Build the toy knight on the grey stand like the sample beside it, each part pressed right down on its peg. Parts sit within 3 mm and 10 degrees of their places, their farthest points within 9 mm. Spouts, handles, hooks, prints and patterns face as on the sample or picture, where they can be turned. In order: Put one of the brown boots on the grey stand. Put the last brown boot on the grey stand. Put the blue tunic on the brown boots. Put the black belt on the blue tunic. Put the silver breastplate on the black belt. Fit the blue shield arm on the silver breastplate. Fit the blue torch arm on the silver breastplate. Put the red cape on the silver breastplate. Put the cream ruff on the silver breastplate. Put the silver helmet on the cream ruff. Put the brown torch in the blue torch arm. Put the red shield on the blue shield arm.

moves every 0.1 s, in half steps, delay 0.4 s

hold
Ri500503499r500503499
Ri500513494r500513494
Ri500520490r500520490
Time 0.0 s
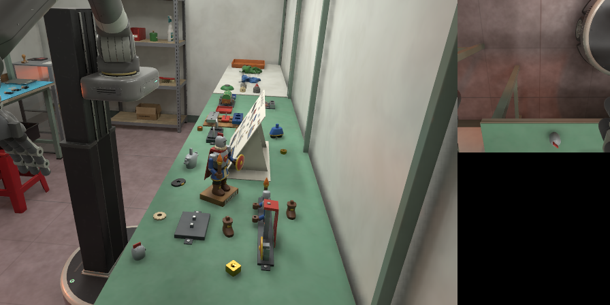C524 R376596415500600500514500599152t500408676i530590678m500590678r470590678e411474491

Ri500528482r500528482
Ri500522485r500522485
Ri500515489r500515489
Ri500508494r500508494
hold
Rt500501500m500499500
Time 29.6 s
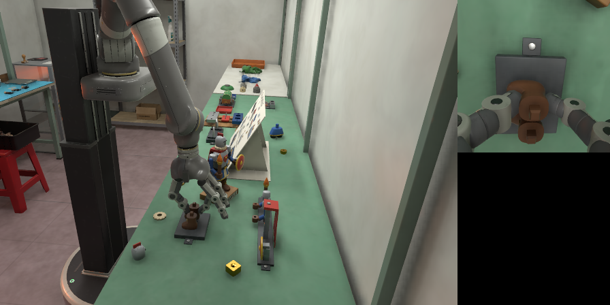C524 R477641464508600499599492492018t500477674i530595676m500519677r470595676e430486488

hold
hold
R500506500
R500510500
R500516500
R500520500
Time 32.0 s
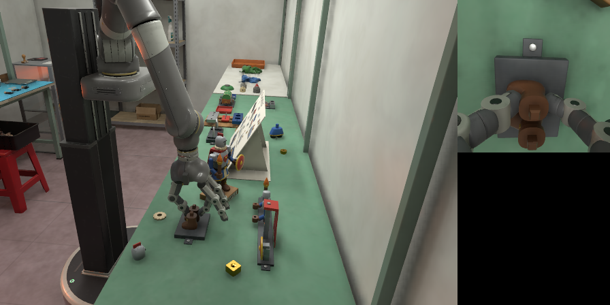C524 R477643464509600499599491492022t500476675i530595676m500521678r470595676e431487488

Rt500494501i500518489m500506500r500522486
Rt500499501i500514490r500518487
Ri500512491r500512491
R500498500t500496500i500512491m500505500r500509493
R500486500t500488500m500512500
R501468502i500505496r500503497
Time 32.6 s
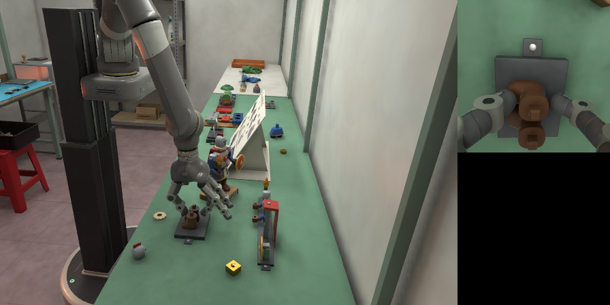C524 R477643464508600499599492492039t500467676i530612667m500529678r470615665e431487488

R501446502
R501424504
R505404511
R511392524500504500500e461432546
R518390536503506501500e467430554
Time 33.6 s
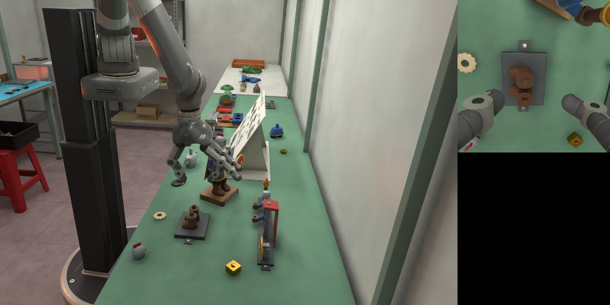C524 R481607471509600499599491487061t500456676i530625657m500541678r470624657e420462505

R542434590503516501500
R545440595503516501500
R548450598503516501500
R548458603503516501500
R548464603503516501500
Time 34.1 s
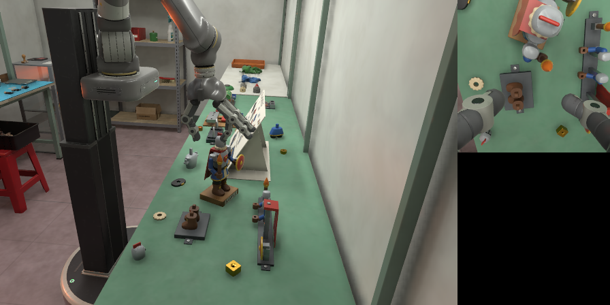C524 R491584493508600498596491475061t500456676i530625657m500541678r470624657e419449526

R548468603503516501500
R549474604502516499500e515498526
R550480606502516499500
R550484606502518499500
R552486608503518501500
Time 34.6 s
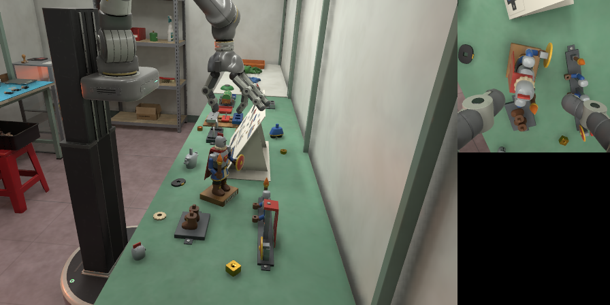C524 R503573519508600498592492461061t500456676i530625657m500541678r470624657e422444541

R552490608503518501500
R550494606502516499500
R549498607502516499500
R550500609502518499500
R552502608502518499500e558524518
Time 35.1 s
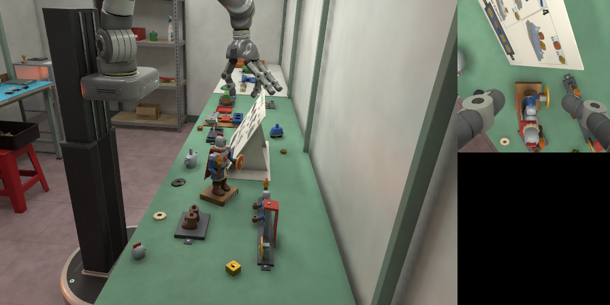C524 R517568549507600498584493446061t500456676i530625657m500541678r470624657e431446547

R552504608502518499500e561528522
R550506606502516499500e560532532
R549506607502516499500e559534540
R550508609501518497500e560538546
R550512606501518497500
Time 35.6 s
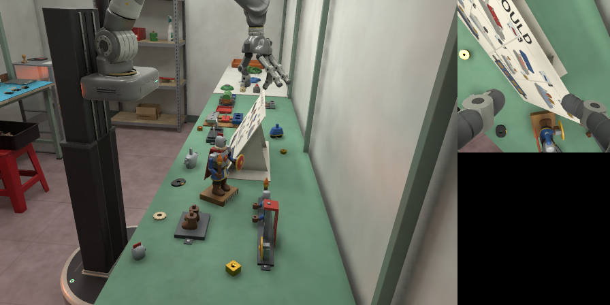C524 R533568582507600497572493430061t500456676i530625657m500541678r470624657e447452553

R550514606502516499500
R550514606503516498500
R550514609502518496500
R549516607501518497500
R547522601501516497500
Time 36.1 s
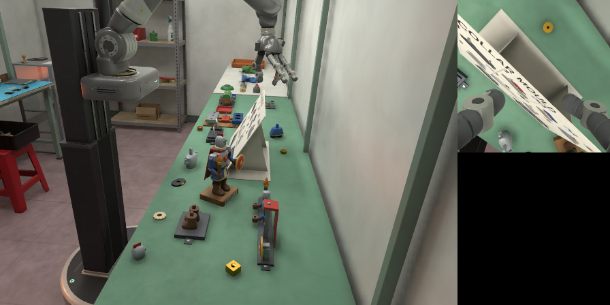C524 R545570609506600496560493420061t500456676i530625657m500541678r470624657e464464567

R545532595501514497500
R539554582503512498500
R533580567503510498500e533590552
R524602546501508497500e530588540
R517612532501506497500
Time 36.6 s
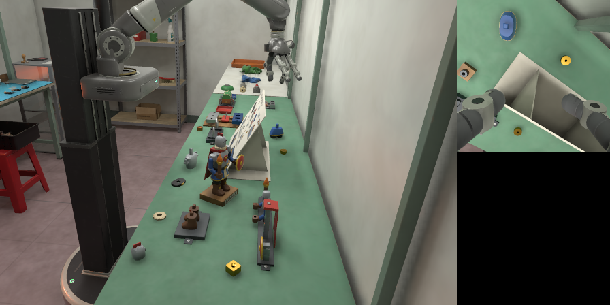C524 R560577641506600496544493411061t500456676i530625657m500541678r470624657e477484589

R512616521
R508614512
R506602505502502499500
R504582502
R502558499
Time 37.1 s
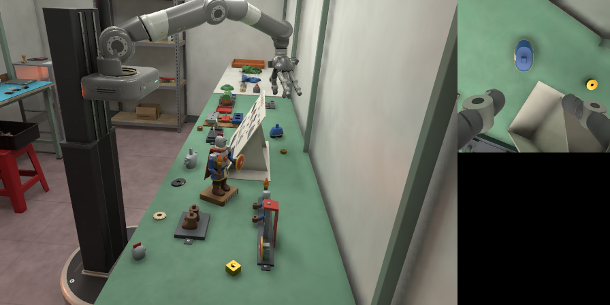C524 R566604654506600496538494408061t500456676i530625657m500541678r470624657e484509601

R501536497
R501518497
hold
hold
hold
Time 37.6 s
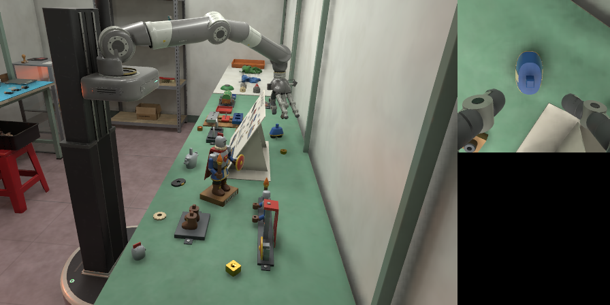C524 R566624655506600496537494407061t500456676i530625657m500541678r470624657e486522604

R501510502
R499524503499498498500
R498544504
R499554503
R500554500
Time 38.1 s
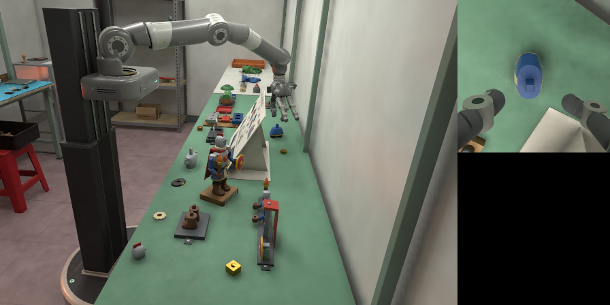C524 R567625655507600496537494407061t500456676i530625657m500541678r470624657e486523604

R501544502502500499500
R500534500
R500522500
hold
hold
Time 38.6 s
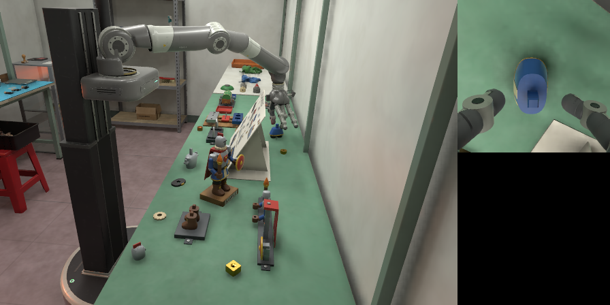C524 R566638656507600496538493408061t500456676i530625657m500541678r470624657e486533606

hold
R501500497
Rt500504500m500496500
R500500500t500505500m500495500
Rm500495500
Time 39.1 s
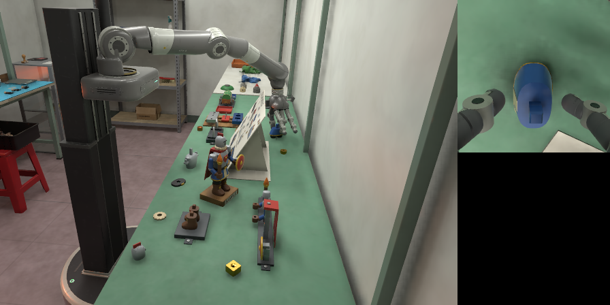C524 R566642656507600496538494408061t500456676i530625657m500541678r470624657e486536607

Rt500505500m500495500
Rt500505500m500495500
Rt500505500m500495500
Rt500505500m500495500
Rt500505500m500495500
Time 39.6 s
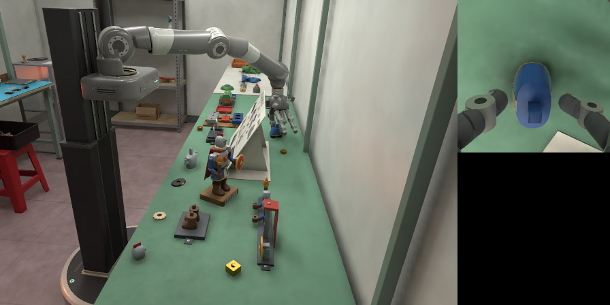C524 R566642656508600496538494408052t500461676i530625657m500536678r470624657e486536607

Rt500505500m500495500
Rt500505500m500495500
Rt500505500m500495500
Rt500513496i500498501m500480493r500497503
Rt500526490i500495504m500460481r500493506
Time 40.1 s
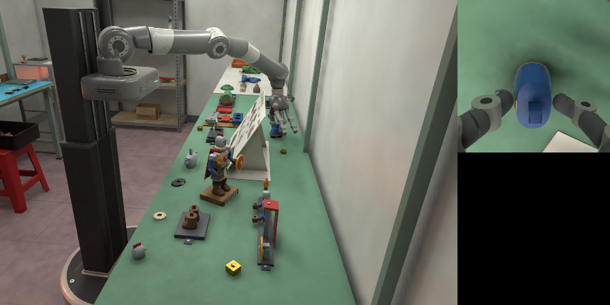C524 R566642656508600496538494408039t500467676i530625657m500530678r470624657e486536607

Rt500537482i500492507m500446467r500493506
Ri500492506m500447469r500492506
Rt500537482i500494504m500447468r500492506
Ri500494504r500492506
Rt500536483i500493505m500446468r500492505
Ri500492505r500492505
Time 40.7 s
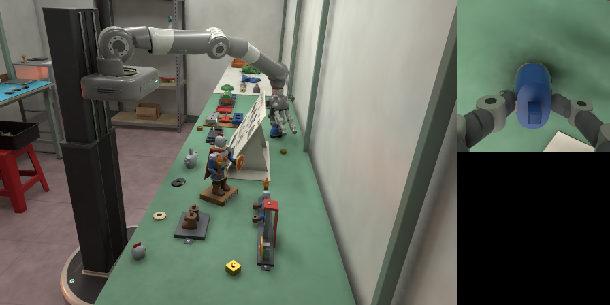C524 R566642656508600496538494408032t500471675i530615665m500526677r470618663e486536607

R500496500i500494503r500492505
R500484500i500499500r500492505
R500468500i500498501r500492505
R499444498i500495503r500494503e505456487
R499422498
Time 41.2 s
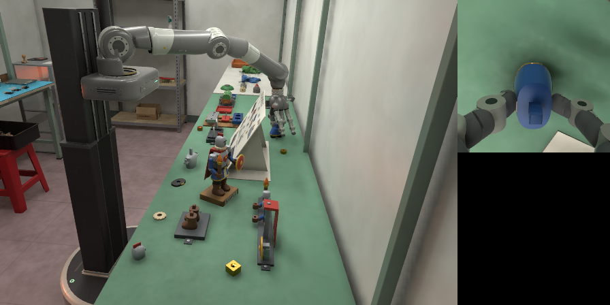C524 R567642656508600496538494408032t500471675i530604673m500527677r470606671e486535607

R498398497
R497386495i500499500r500498500
R497380495
R495378493499498503500i500499500r500498501
R494378492i500497501
